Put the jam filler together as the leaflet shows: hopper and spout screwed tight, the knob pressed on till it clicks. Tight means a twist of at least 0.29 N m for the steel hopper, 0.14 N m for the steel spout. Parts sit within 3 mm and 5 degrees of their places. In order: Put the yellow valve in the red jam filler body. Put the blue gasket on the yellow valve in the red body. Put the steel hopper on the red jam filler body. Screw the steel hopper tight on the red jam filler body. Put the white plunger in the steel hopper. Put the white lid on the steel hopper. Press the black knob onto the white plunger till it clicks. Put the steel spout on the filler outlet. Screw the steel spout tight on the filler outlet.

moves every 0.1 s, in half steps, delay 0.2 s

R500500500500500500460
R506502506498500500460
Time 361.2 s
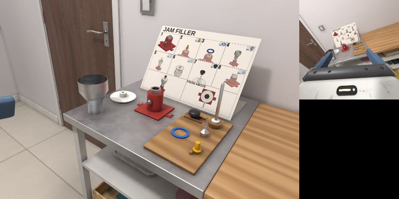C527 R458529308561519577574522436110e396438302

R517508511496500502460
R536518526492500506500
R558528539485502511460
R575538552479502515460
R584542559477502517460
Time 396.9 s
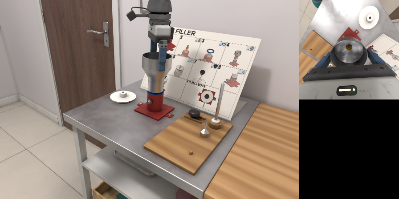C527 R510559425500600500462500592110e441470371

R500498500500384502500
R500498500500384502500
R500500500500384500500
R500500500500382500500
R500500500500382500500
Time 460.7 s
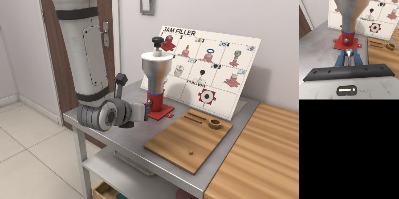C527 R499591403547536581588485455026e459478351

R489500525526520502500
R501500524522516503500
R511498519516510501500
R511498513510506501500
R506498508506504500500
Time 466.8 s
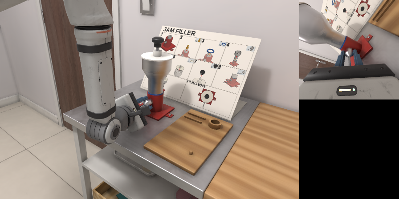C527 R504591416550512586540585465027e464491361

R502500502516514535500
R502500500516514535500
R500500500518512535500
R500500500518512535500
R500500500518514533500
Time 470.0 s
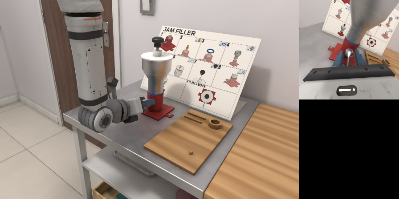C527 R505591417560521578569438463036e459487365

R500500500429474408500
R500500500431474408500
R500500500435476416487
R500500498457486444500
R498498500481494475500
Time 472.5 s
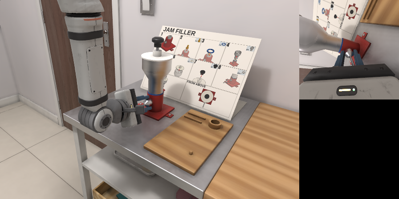C527 R504591417559520578508595469028e459487365

R500500500544518560508
hold
R500500500502502506500
hold
hold
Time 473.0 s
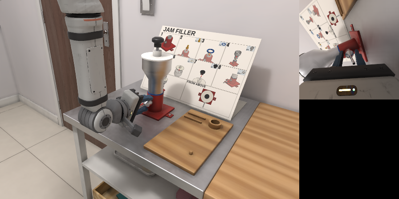C527 R505591417560521578465594502036e459487365

hold
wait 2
R500500500474490465500
R500500500446480429500
R500500500431476410500
R500498500429476410500
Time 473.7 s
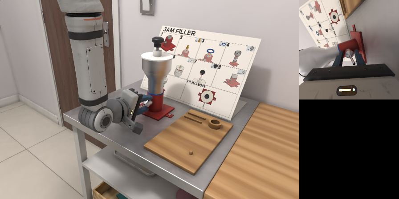C527 R505591417559521578488598483036e459487365

R498498500429474410500
R498498500431474408500
R500500500431474408500
R500502500431474410500
R500500500429474410500
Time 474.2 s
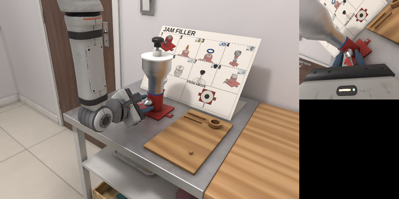C527 R505591417560521578561550439036e459487365

R500500500429474408500
R500498500431474408500
R500500500431474410500
R500500498431476410500
R500498500431476408500
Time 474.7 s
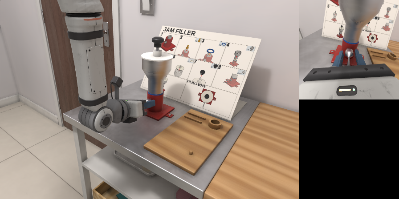C527 R505591417559521578576455454036e459487365

R498500500429474408500
R500500500429474410500
R500498500429474410500
R500498500435476416487
R500500500457484442500
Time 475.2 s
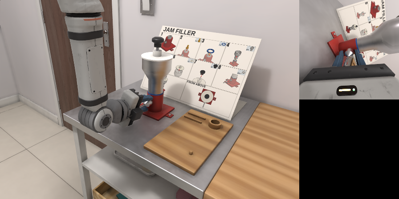C527 R505591417559521578518402513036e459487365

R500500500481494475500
R500500500
R500500500502502504500
R500500500526510535500
R500500500552518567494
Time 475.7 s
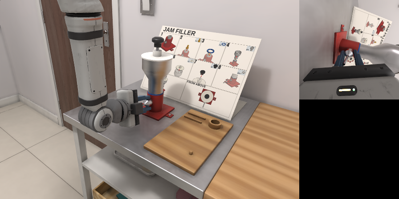C527 R505591417560521578492406532028e459487365

R500500500567524588500
R500500500569526592500
R500500500569526592500
R500498500571526590500
R500498500571526590500
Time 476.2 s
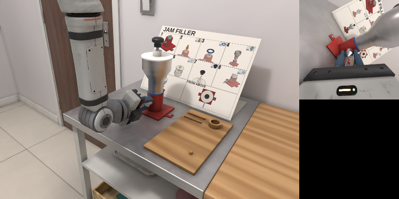C527 R505591417559521578557421478028e459487365

R500498500571526590500
R500498500571524592500
R500498500571524592500
R500500500571526590500
R500500500569528590500
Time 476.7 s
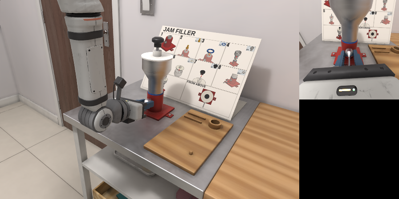C527 R505591417559521578578509439026e459487365

R500500500569526592500
R500500500569526592500
R500500500569526592500
R500500500569528592500
R500500500569526592500
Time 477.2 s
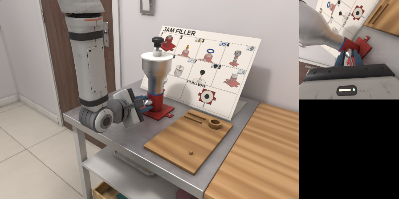C527 R505591417559520578524588459028e459487365

R500500500565524586515
R500500500543516558508
R500500500518508527500
hold
hold
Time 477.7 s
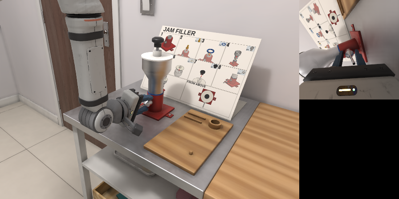C527 R505591417559520578466594502040e459487365

hold
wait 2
R500500500474490465500
R500500500446480429500
R500500500431476410500
R500498500431476410500
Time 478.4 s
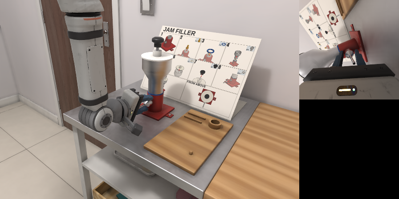C527 R505591417559521578480597489036e459487365

R500498500431474410500
R500500498429474408500
R500500498429474408500
R498500500429474410500
R500498500431474410500
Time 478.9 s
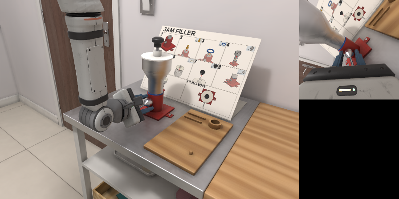C527 R505591417560521578556559441036e459487365

R500500500431474408500
R500500500431474408500
R500500500429476410500
R500498500431476410500
R500500500431474410500
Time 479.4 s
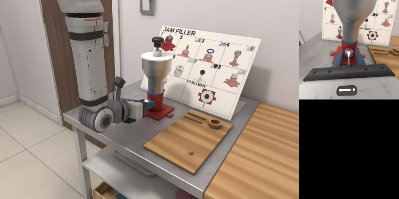C527 R505591417559521578578464450036e459487365

R500500500429474410500
R500500500429474408500
R498498500429474408500
R500500500435476416487
R500500500457484444500
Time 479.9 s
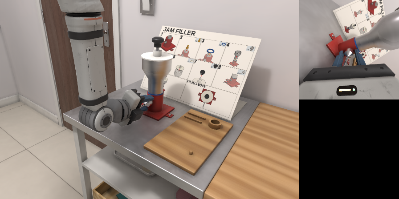C527 R505591417559521578525403507036e459487365

R500500500481494475500
hold
R500500500502502504500
R500500500526508535500
R500500500552518567494
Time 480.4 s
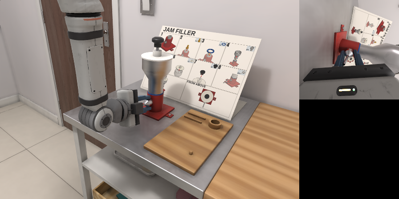C527 R505591417560521577491406532028e459487365

R500500500567524588500
R500500500569526592500
R498500500569526592500
R500500500569526592500
R500500500569526592500
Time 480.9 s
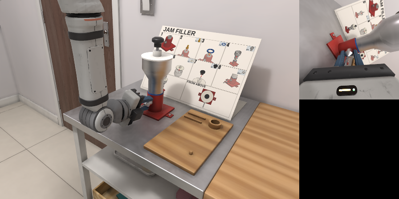C527 R505591417559521578551416484028e459487365

R500500500571526590500
R500498500571526590500
R500498500571526590500
R500498500571524592500
R500500500571526592500
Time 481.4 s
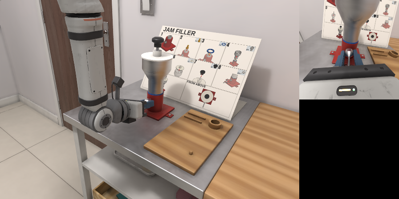C527 R505591417559521578580498439026e459487365

R500500500569526592500
R502500500569528590500
R502500500569528592500
R502500500569528592500
R502500500569526592500
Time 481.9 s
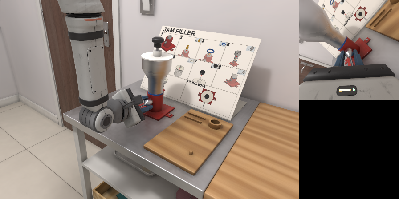C527 R505591417559520578532583454028e459487365

R500500500565524586515
R500500500541516558508
R500500500518508527500
hold
hold
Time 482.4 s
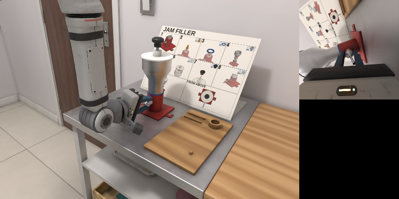C527 R505591417559520578467594501035e459487365

hold
hold
hold
R500500500472490464500
R500500500446480429500
R500500500431476410500
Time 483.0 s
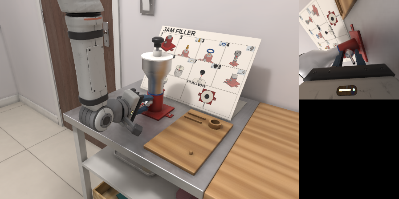C527 R505591417559521578472596495036e459487365

R500500500431476410500
R500500500429474410500
R500500500429474410500
R500498498431474408500
R498500500431474408500
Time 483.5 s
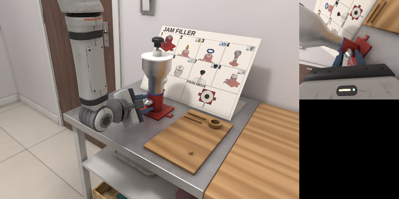C527 R505591417560521577549566444036e459487365

R500500500431474410500
R500500500429474410500
R500498500429476410500
R500498500431476408500
R500500500431474408500
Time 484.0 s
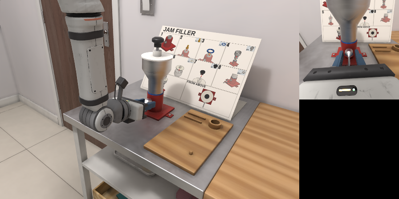C527 R505591417560521577580473446036e459487365

R500500498429474410500
R500500500429474410500
R498498500429474410500
R500500500431474410500
R500500500435476416487
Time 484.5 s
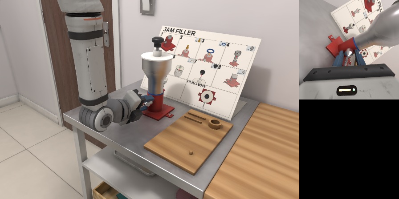C527 R505591417559521578533406500036e459487365

R500500500457484442500
R500500500481494475500
R498500500494498494500
R498500500502502504500
R500500500526510535494
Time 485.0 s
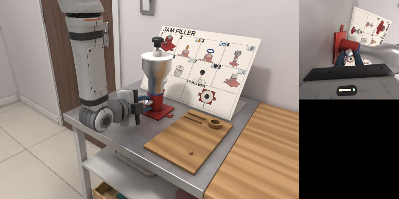C527 R505591417560521578491406532028e459487365

R500500500552518569500
R500500500567524588500
R500500500567526592500
R500500500569526592500
R500500500571526592500
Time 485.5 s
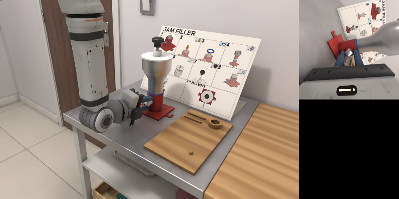C527 R505591417560521578544411490028e459487365

R500500500571526590500
R500500500569526590500
R500500500569524590500
R500498500571524592500
R500498500571526592500
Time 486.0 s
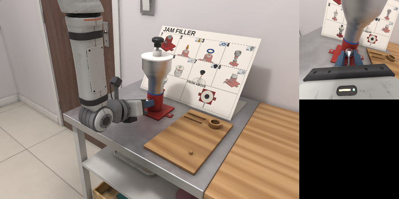C527 R505591417560521578580488442026e459487366

R500500500571528592500
R502500500569528590500
R502500500569526590500
R502500500569526592500
R502500500569528592500
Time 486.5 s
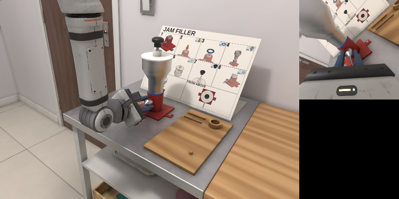C527 R505591417559520578540577450028e459487365

R502500500569528592500
R502500500565524586514
R500500500544516560508
R500500500518508527500
hold
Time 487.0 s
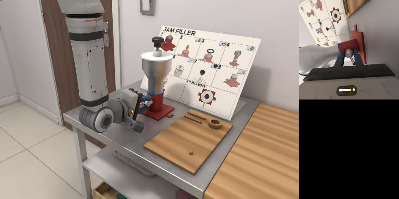C527 R505591417559520578468595500036e459487365

R500500500
hold
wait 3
R500500500474490465500
R500500500446480429500
R500500498431474410500
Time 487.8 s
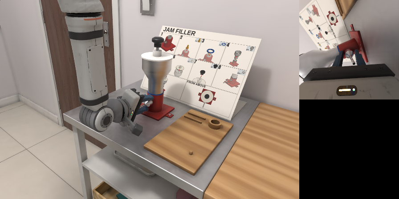C527 R505591417560521578466594500036e459487366

R498500498429474408500
R498498500429474408500
R500498502431476408500
R500500500431476410500
R500500500429474410500
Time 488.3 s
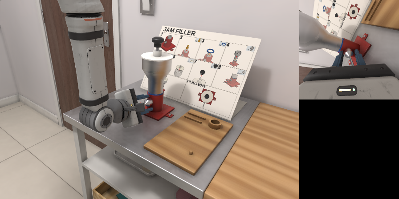C527 R505591417559521578544573447036e459487366

R500500500429474408500
R500498500429474408500
R500500500429474408500
R500498500429474408500
R500500498431474410500
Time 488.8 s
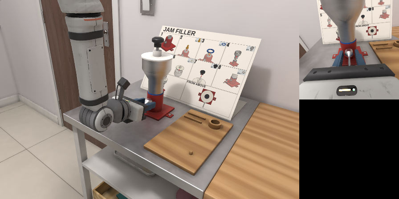C527 R505591417560521577580482443036e459487366

R500500500431474410500
R500500500429474408500
R498500500429474408500
R498500500429474410500
R500500500435476416500
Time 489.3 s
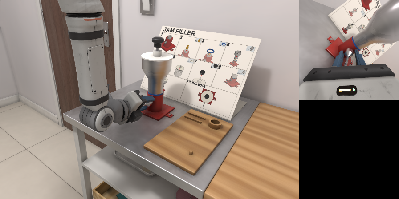C527 R505591417559521578539408495036e459487365

R500498500457484444500
R500500500483494475500
hold
R500500500500500500500
hold
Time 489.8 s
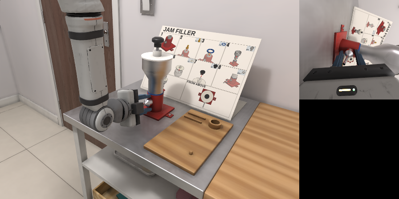C527 R505591417560520578490406533036e459487366

hold
R500500500500500500464
hold
hold
hold
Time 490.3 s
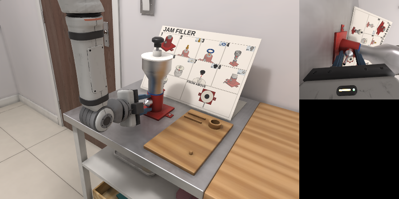C527 R505591417559521578490406533033e459487366

hold
hold
R498500498511506517500
R498500498533512546500
R498500498552518567500
R500500498557522577500
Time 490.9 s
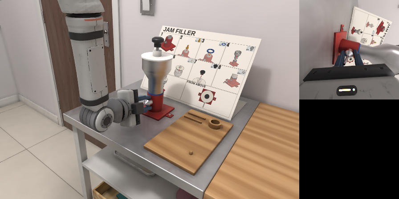C527 R505591417559520578497404527028e459487365

R500500498548520567500
R500500500535514548500
R500500500524510533500
R500500500520508527500
R500500500519506525500
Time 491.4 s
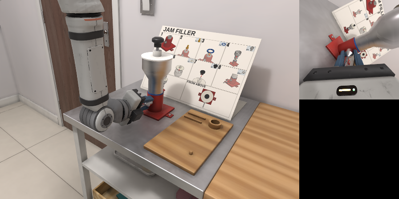C527 R505591417560521578548413486027e459487366

R500500500519506525500
R500500498522508529500
R500500500526510535500
R500500500528510538500
R500500500528510538500
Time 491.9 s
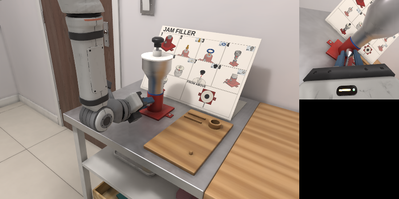C527 R505591417560521578565431468027e459487366

R500500500530510538500
R500500500530510538500
R500500500530510540500
R500500500530510540500
R500500500530510540500
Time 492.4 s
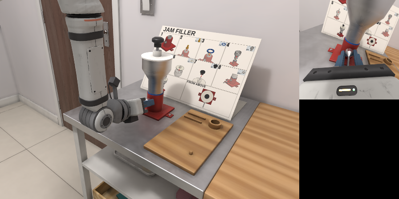C527 R505591417560520578579468448026e459487366

R500500500530512538500
R500500500528512538500
R500500500530512540500
R500500500498500496500
R500500500485496479500
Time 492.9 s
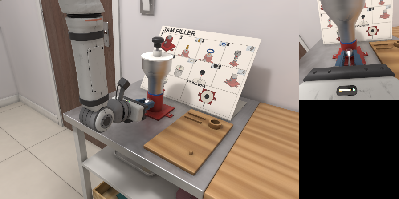C527 R505591417559521578578510438026e459487365

R500500500
hold
hold
R500500500515506521500
R500500500530512540500
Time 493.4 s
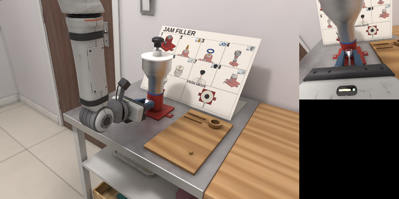C527 R505591417559520578579504439026e459487366

R500500500526512537500
hold
hold
hold
R500498500502502500515
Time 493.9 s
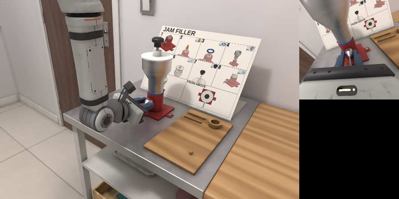C527 R505591417559521578573528437026e459487365

R500498500502502500514
hold
R500500500
hold
hold
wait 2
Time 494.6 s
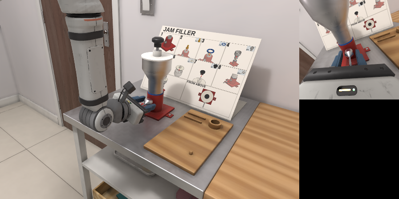C527 R505591417560520578572528437040e459487366

R491496490498500502500
R483494479496498502500
R470490462490492507500
R461490448483486513500
R460486434475484515500
R466486426471484516500
R480488425469486514500
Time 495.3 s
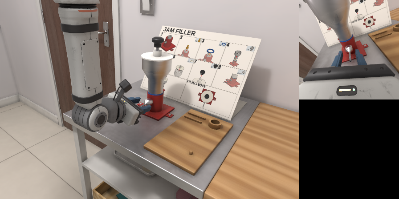C527 R499589409553531579574528439040e457477356

R494488430471488512500
R503486446474492508500
R504482464478494505500
R493476490480496503500
R481470509478496503500
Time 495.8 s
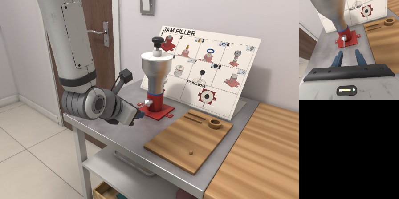C527 R496586392542554573578520440040e449463343

R463460516472496504500
R457450513466496502500
R460448500468498500500
R471454490472500500500
R483468485480500499500
